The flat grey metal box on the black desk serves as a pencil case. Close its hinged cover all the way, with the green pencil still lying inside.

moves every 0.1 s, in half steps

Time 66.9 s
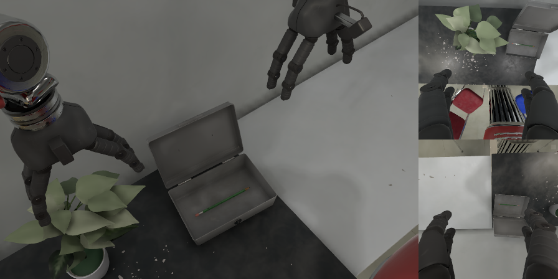C550 R537606374500600500417500444126t518426647i518574647m482574647r482426647e616559358 L446606320500600500583500556126t518574647i518426647m482426647r482574647e414561245

R501498498 L501498498
R492502503497506500500t500504500i500496500m500496500r500504500
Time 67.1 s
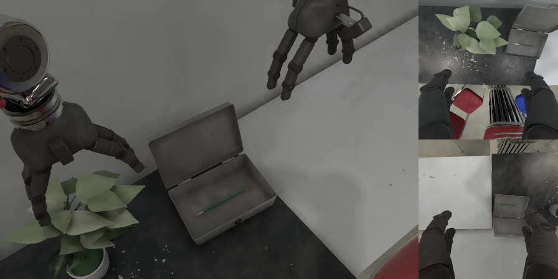C550 R537606374500600500417500444126t518426647i518574647m482574647r482426647e616559358 L446606320500600500583500556126t518574647i518426647m482426647r482574647e414561245

R475510513493518502500t500507500i500493500m500493500r500507500
R459518520489528504500t500510500i500490500m500490500r500510500
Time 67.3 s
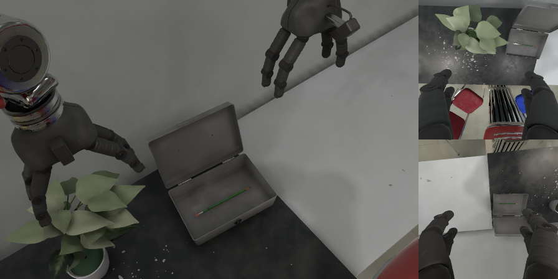C550 R533608376499600496413498451121t518431647i518568647m482568647r482432647e614560359 L446606320500600500583500556126t518574647i518426647m482426647r482574647e414561245

R449524525488534505500t500510500i500490500m500490500r500510500
R441528528486538507500t500509500i500490500m500490500r500510500
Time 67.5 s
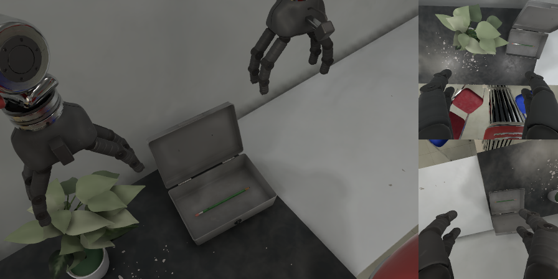C550 R527611379497600491407494464108t518438647i518562647m482562647r482438647e609561361 L446606320500600500583500556126t518574647i518426647m482426647r482574647e414561245

R438528531483540507500t500507500i500489500m500489500r500511500
R435532531482544508500t500505500i500489500m500489500r500511500e444514512
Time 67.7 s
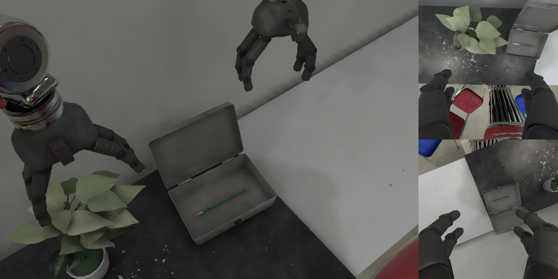C550 R520614382492599485403489480097t518443647i518556647m482556647r482444647e603563362 L446606320500600500583500556126t518574647i518426647m482426647r482574647e414561245

R435534531483546507500t500505500i500489500m500489500r500511500
R438534531483544507500t500506500i500489500m500489500r500511500
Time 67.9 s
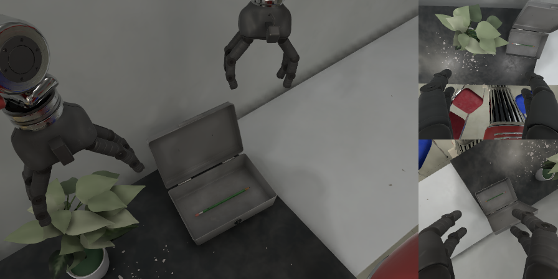C550 R513618385488597481401487497088t518445647i518549647m482549647r482451647e597564363 L446606320500600500583500556126t518574647i518426647m482426647r482574647e414561245

R437534533483544507500t500507500i500496500m500496500r500504500
R437536533483544507500t500508500i500496500m500496500r500504500
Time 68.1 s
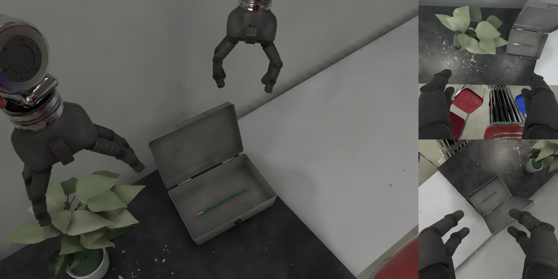C550 R505622389482596477402485514079t518450647i518545647m482545647r482455647e590567364 L446606320500600500583500556126t518574647i518426647m482426647r482574647e414561245

R438538531483544507500t500509500i500497500m500497500r500503500
R440540530483544507500t500501500i500491499m500491499r500509499e451530502
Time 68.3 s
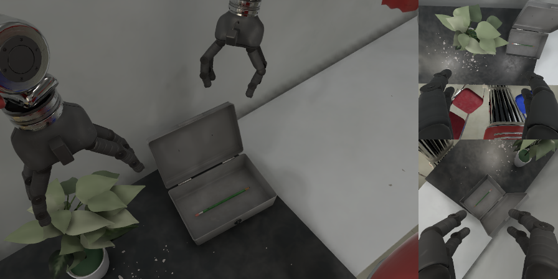C550 R498627393476593474406485532072t518455647i518544647m482544647r482456647e584571365 L446606320500600500583500556126t518574647i518426647m482426647r482574647e414561245

R441540528482544508500t500513499i500474496m500474496r500526496e452530500
R441540528483544507500t500499500i500501500m500501500r500499500
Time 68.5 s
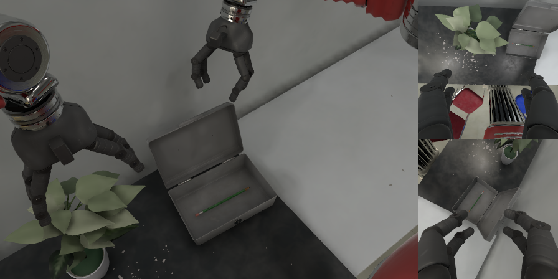C550 R492631396469591472413485548055t518460647i518531645m482531645r482469645e579574365 L446606320500600500583500556126t518574647i518426647m482426647r482574647e414561245

R444546528483546507500t500501500i500507501m500507501r500493501
R445548526483544507500
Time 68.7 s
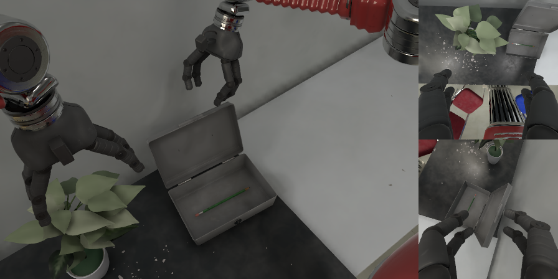C550 R485637399462588472423487563066t518457647i518539647m482539647r482461647e573579365 L446606320500600500583500556126t518574647i518426647m482426647r482574647e414561245

R449548525485542508500i500506500m500506500r500494500
R455546521486540507500
